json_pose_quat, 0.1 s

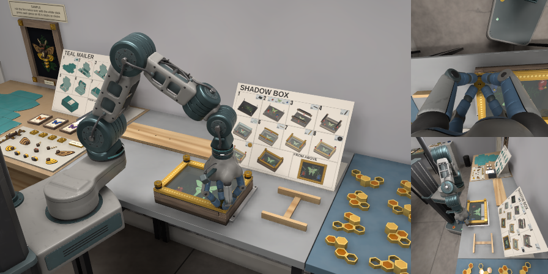R 387 -272 83, 0 0 -100, 55 83 0, 19, tips 0 -19 157, 19 0 157, 0 19 157, -19 0 157. Base. Camera -345 -940 846, 62 62 -48, 69 -72 -4
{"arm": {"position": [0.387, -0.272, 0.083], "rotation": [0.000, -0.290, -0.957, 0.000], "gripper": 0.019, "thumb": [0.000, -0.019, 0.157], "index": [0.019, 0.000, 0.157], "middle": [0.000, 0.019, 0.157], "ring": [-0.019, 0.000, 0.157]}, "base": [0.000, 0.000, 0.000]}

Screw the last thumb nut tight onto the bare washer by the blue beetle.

{"arm": {"position": [0.387, -0.272, 0.084], "rotation": [0.000, -0.532, -0.847, 0.000], "gripper": 0.004, "thumb": [0.000, -0.006, 0.150], "index": [-0.003, 0.000, 0.145], "middle": [0.000, 0.000, 0.146], "ring": [0.001, 0.000, 0.145]}}
